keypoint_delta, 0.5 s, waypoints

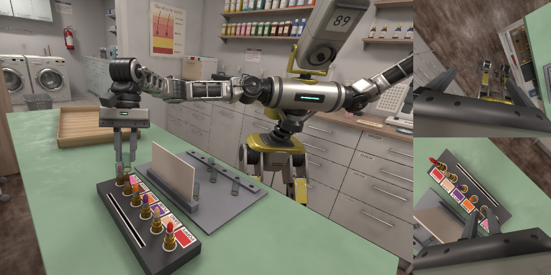R -179 255 465, 5 96 -29, -99 0 -16, 21. L 644 93 588, 0 100 0, -100 0 -6, 110. Base. Camera 398, 3 37 93, 100 -9 0

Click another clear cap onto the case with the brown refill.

R500540498480501497521501503 B500500500
